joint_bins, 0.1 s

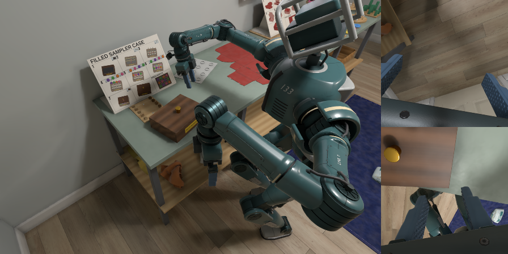R joints 99 54 -86 98 -70 105 73, 425 -255 196, -22 10 -97, -43 -90 0, 46. L joints 123 58 -100 106 -68 102 -131, 408 274 268, 0 0 -100, 0 100 0, 110. Torso joints 265. Base. Camera 473 682 842, -2 -70 -71, -100 7 -4

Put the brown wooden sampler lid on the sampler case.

done
